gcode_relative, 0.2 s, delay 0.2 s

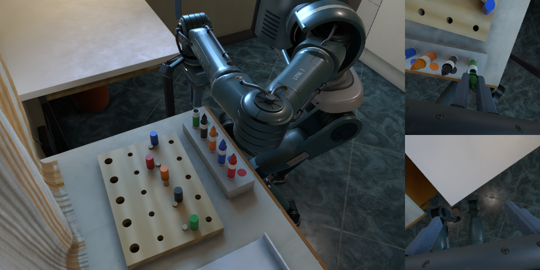R 372 -187 222, 0 0 -100, 0 -100 0, 110. L 338 186 145, 0 0 -100, 36 -93 0, 13. Base. Camera 375 849 727, -6 -67 -74, -100 7 1

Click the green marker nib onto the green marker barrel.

T2 G91 G1 X-0.5 Y-0.1 Z-2.1 A0.0 B0.0 C0.0 S7.1
